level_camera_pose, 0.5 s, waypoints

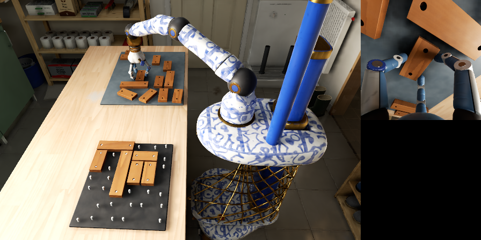R -245 793 1236, 0 100 0, -100 0 3, 63, tips 0 -40 147, 34 20 147, -33 20 147. Base. Camera 822, -1 68 73, 100 1 0
R439698559500600500400500503063t500500500i500500500m500500500 B500500500

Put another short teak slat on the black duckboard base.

R438690554500600500400500503041t500508499i494494499m507494499
